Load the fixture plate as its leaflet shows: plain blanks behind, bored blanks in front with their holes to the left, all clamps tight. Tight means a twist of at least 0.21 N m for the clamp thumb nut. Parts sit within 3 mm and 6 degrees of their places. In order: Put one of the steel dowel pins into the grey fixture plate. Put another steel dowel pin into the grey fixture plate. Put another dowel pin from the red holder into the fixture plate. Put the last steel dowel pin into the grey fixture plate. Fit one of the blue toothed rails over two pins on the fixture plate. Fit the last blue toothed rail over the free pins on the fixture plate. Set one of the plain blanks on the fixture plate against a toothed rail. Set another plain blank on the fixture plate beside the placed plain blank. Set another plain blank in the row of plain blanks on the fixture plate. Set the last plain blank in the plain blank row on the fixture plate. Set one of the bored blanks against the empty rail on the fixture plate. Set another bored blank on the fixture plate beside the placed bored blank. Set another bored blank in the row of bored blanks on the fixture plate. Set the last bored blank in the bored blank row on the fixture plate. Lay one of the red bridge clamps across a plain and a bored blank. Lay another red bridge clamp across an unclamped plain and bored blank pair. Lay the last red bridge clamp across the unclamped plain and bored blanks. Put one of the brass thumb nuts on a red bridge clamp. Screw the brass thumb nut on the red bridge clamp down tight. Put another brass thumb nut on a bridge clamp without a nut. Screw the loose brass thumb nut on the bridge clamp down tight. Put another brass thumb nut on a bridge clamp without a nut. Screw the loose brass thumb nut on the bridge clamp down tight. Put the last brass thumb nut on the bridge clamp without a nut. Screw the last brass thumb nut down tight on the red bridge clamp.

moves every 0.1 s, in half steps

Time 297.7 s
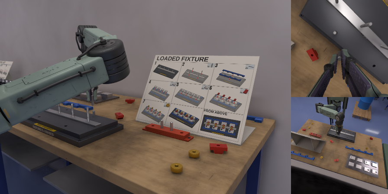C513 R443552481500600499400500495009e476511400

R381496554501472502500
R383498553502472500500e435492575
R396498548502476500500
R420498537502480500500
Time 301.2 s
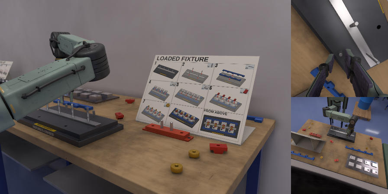C513 R415555494500600501404500472028e461513419

R574474464498518500500
R600492451498524500497
R613498446500528500500
R618500441500528500500
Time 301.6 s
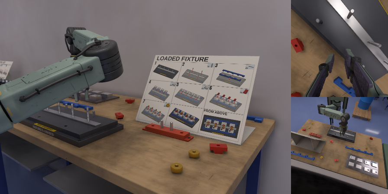C513 R437553484500600501400500490026e472512406

R621502440498530500500
R618502441498530500500
R618502443500528500500e538498418
R618500443500528500500
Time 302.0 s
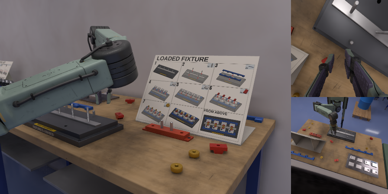C513 R462553471500600501401500512026e483512387

R620500442498530500500
R616502443498528500500
R620502442498530500500
R618500441500528500500
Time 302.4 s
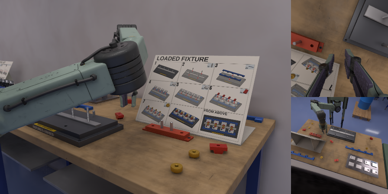C513 R488553459499600500406499533026e487513372

R616500443500528498500
R616502445499528498500
R609506447499528498500
R581522459500520500500
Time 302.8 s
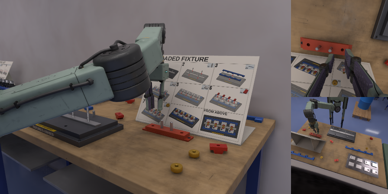C513 R511554447500600500414500551026e489515363

R549536476500512500500
R521528490
hold
hold
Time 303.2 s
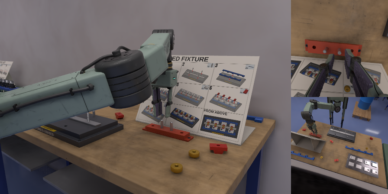C513 R515559445499600500416499554026e490518360

R500498502500500498500
R500504502
R500522502
R500540502
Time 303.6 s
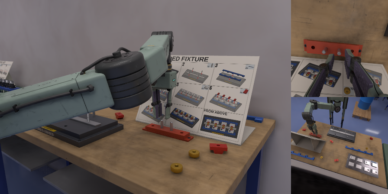C513 R515561445500600500416500554026e490518360

R501540502
R500528500500500500488
R500514500
R500506500
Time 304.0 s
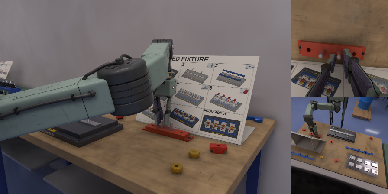C513 R515567445500600500416500554015e491521359

hold
R500502500500500500486
hold
hold
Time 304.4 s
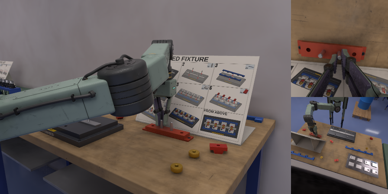C513 R515567445500600500416500554009e491521359

hold
R500498500
R500490500
R500478500
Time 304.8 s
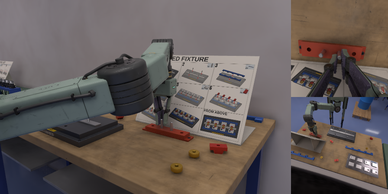C513 R515566445500600500416500554009e491521359

R500458500
R500444500
R498444500
R500456500
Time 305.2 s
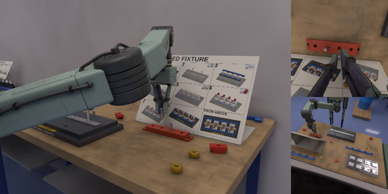C513 R515555445500600500416500554009e490516361

R500474500
hold
hold
hold
R461494499500488500500
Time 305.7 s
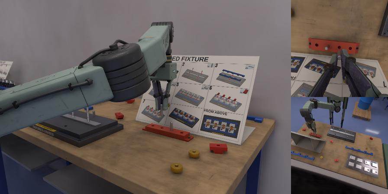C513 R515553445500600500416500554009e489515361

R418486497500476500500
R388478496500468500500
R376476496498464501500
R373476497498462501500
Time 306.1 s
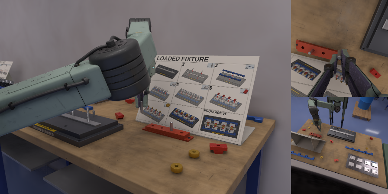C513 R494549445501600500406501535009e489512357

R371476497500462502500e493482503
R370476494500462502500e492480508
R368476494500462502500e494484519
R367478496499462504500e493484531
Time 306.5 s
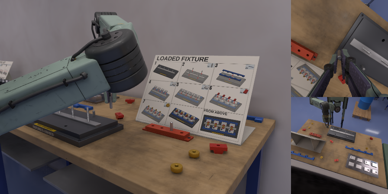C513 R467544444501600501400501508009e487509359

R369484496499462504500
R371502497500462502500
R378524496500464502500
R398540497500470502500
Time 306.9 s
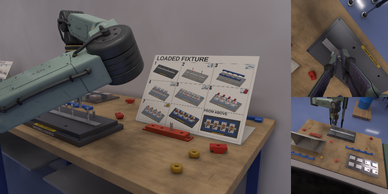C513 R441545443501600501402501481009e486507368

R420544498500476502500e495508540
R457536498500486502500
R484528498
R498516500
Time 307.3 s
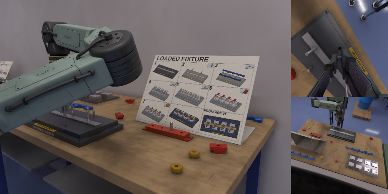C513 R430553442500600500405500470009e485509373

hold
hold
hold
R500518502
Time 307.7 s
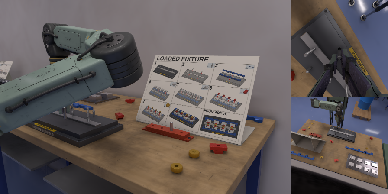C513 R430554443500600500405500470009e486509373

R498536501
R498538501
R500526500
R500520500
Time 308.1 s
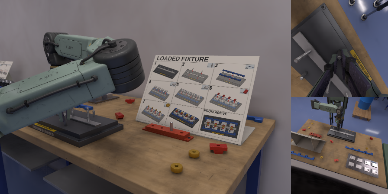C513 R429561443500600500405500470009e487512374

R500520500
R500518500
R500512500
hold
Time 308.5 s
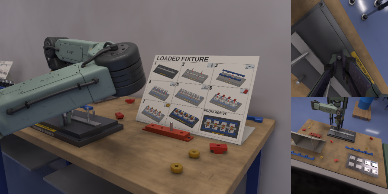C513 R429564443500600500405500470009e487514374

hold
R500502500500500500516
R500500500
hold
hold
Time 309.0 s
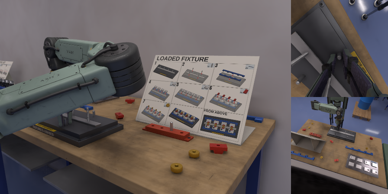C513 R429564443500600500405500470020e487514374

hold
hold
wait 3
R500496500
R500486500
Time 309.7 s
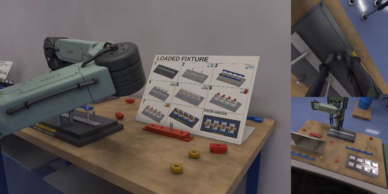C513 R429564443500600500405500470025e487514374

R504456501500502500500
R515430499500504500504e490464489
R542426497500514500500
R573440496500524500500
